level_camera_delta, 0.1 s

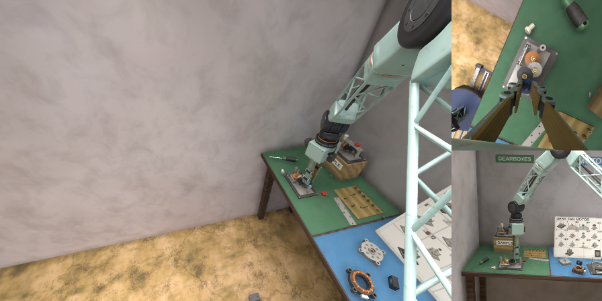R 433 695 616, -1 100 0, 86 1 51, 22. Camera 1598, 0 63 77, 100 0 0

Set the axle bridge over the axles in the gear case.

R502485497500502500509
